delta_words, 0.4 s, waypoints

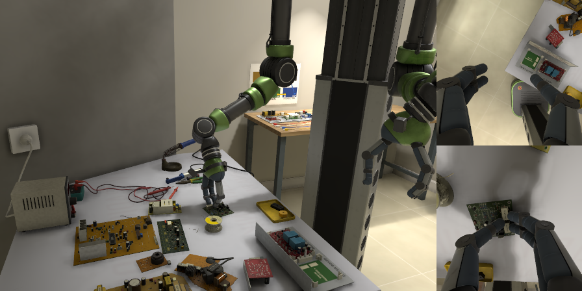R -6 521 986, 0 100 0, -51 0 86, 5, tips 0 -16 144, 12 6 146, -12 6 146. L 364 286 632, -24 93 -28, -71 3 71, 73, tips 0 45 145, 12 -44 147, -12 -44 147. Base. Camera 543, 1 31 95, 100 -2 0

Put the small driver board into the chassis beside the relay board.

R up 1 close 5t500510497i500493497m500492497 L right 0 tipaway 0 open 1t500500500i500499500m500500500 B500500500
